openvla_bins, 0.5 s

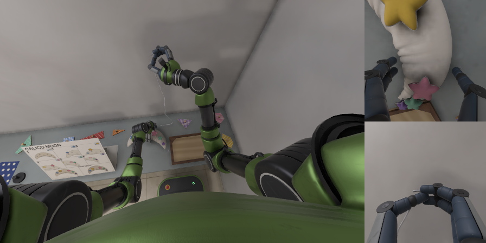R -110 -279 528, -55 -80 23, 77 -59 -24, 0, tips 0 -3 127, 12 0 129, -12 0 129. L -232 96 1027, 0 47 88, 33 -83 45, 112, tips 0 65 145, 12 -64 147, -12 -64 147. Base. Head -8 62. Camera 987, 0 -47 -88

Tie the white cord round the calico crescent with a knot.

128 128 128 128 128 128 1 128 128 128 128 128 128 128 128 128 128 129 130 128 128 128 226 128 128 128 128 128 128 128 128 128 128 128 128 128 128
